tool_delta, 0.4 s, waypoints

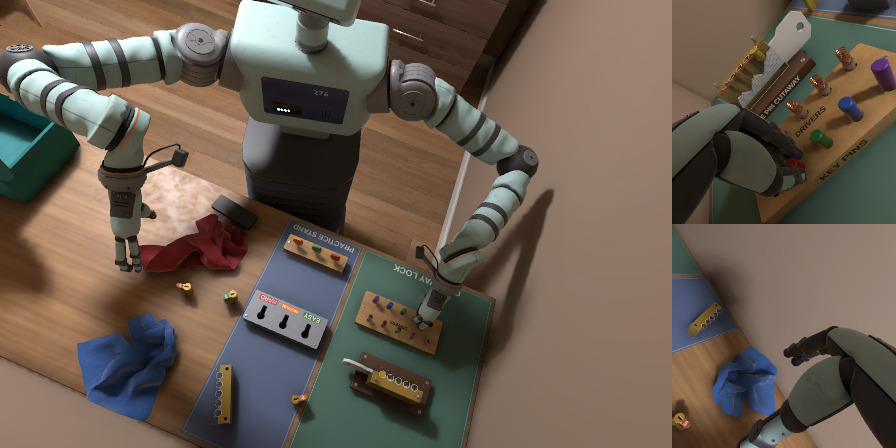R -248 675 292, 0 100 0, -9 0 -100, 81, tips 13 -10 103, 18 89 104, 3 90 105. L 316 941 246, 0 100 0, 35 0 94, 6, tips 13 -29 105, 20 -47 106, 5 -47 106. Base. Camera 975, 11 89 45, 99 -12 0

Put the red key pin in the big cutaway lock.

R500500500500500500500 L500499475500500500494t500493497i499503499m500505497 B500500500
